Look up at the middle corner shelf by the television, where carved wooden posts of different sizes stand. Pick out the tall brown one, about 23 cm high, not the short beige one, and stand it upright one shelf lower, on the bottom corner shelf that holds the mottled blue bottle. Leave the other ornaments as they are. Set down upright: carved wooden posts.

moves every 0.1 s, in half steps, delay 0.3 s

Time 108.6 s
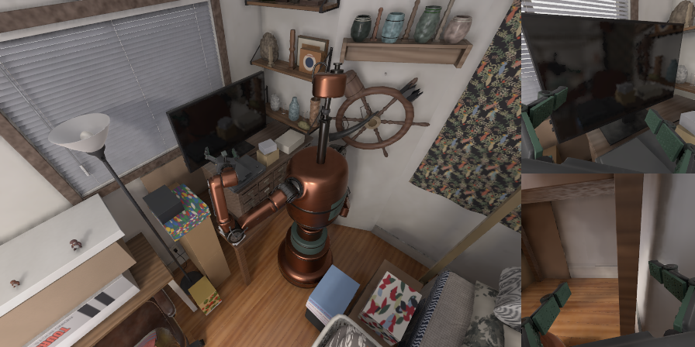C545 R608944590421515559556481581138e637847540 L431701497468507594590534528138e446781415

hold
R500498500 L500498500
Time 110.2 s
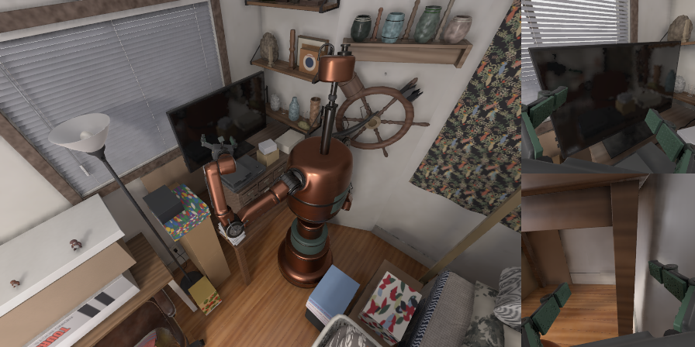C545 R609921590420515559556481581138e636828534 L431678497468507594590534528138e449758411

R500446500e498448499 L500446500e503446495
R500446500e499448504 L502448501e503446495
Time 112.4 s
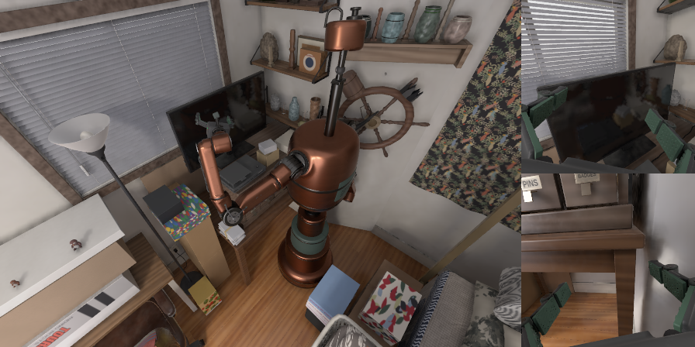C545 R609892590420515559556481581138e637797539 L432650500470507595591533526138e451727408

L566480617504524493500
L570478617504524493500
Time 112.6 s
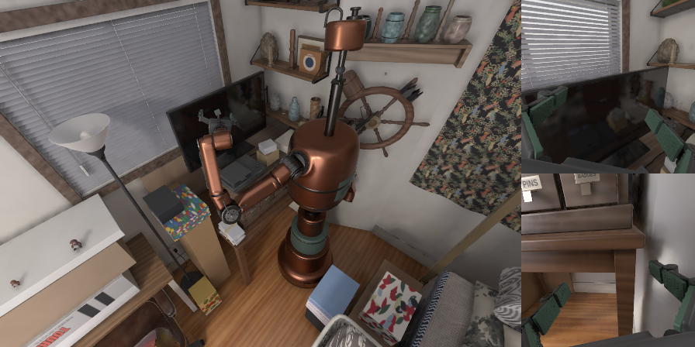C545 R609892590420515559556481581138e637797539 L436649508476506597593531521138e449726409

L573476617504522493500
L575474614504522493500
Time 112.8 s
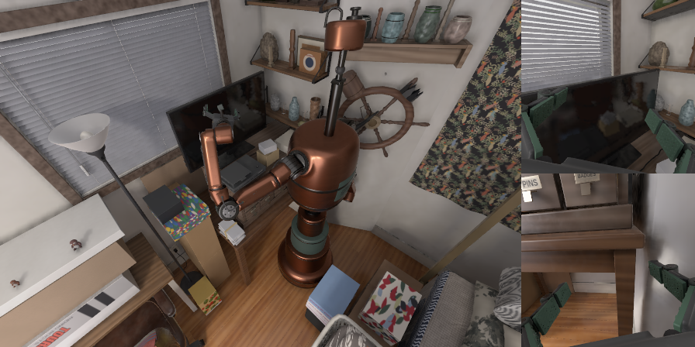C545 R609892590420515559556481581138e637797539 L441648518482505598595529516138e447722412

L578472610504520493500e470422552
L579468609502520494500e467424567
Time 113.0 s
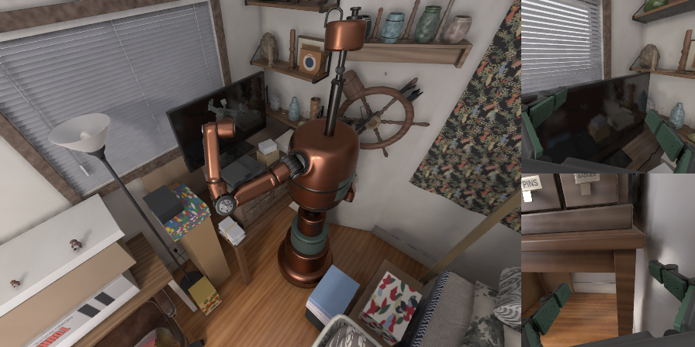C545 R609892590420515559556481581138e637797539 L447646528489504599596527509138e445716414

L581466608502518494500e466422583
L583464606502518494460e466428600
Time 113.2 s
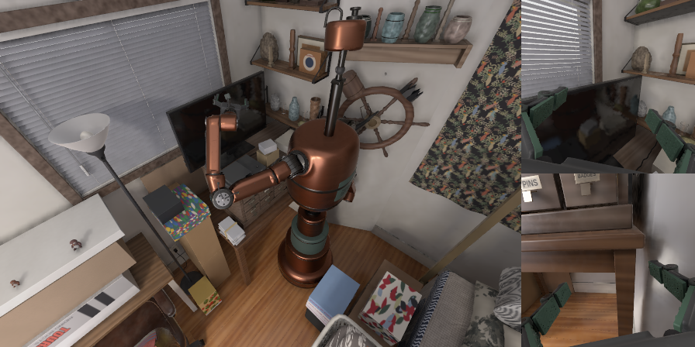C545 R609892590420515559556481581138e637797539 L454644538495504600597524504138e442709417

L585462603500516493460e466438612
L585462603500516493460
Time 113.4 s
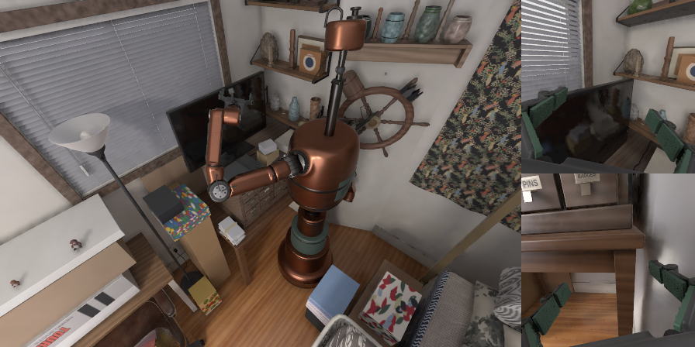C545 R609892590420515559556481581138e637797539 L461641547501504600597522498138e440702422

L588460603499516494460
L589460604499514494460
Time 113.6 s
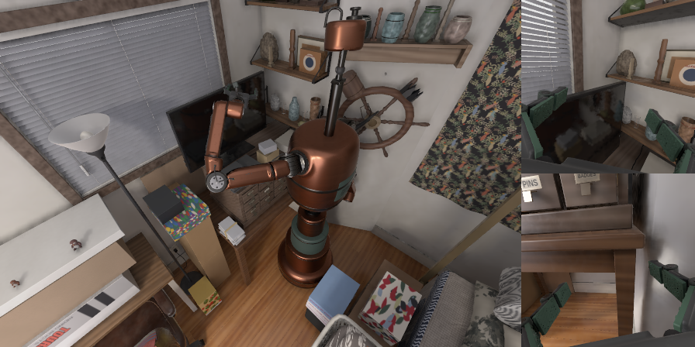C545 R609892590420515559556481581138e637797539 L468638557506504600598521494137e437696430

L590458602497514493461
L590458599497512493500
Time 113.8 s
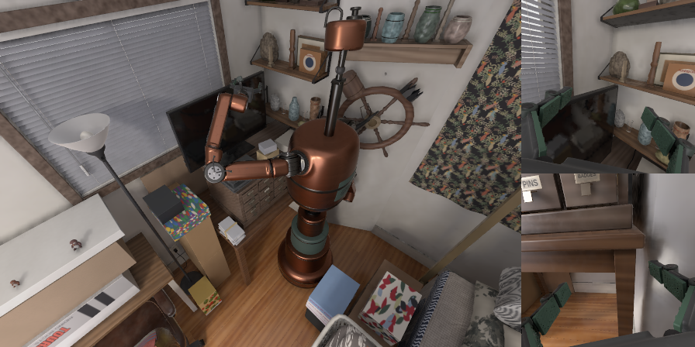C545 R609892590420515559556481581138e637797539 L475635565511504599598518489123e434690441

L590458599497512493500
L590458599497510493500
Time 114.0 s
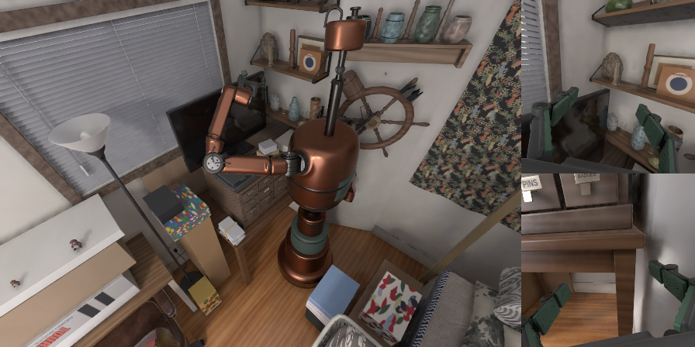C545 R609892590420515559556481581138e637797539 L483632574515504599597517485105e433686453

L590458599496510492500
L590456599496510492500
